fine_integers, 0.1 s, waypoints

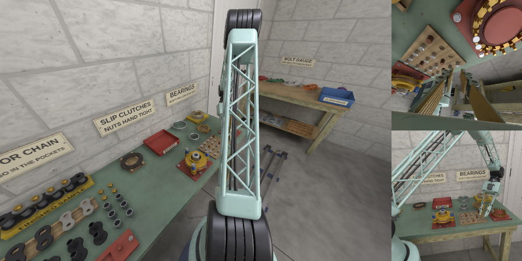R 322 -544 66, -46 46 -76, -70 -71 0, 25. Base. Camera 36 144 670, 51 -61 -61, -76 -65 0
32195,-54388,6593,-25218,10343,9189,2484,0,0,0

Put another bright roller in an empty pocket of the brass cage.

32168,-54292,5850,-25337,10153,9230,2484,3,-51,-1
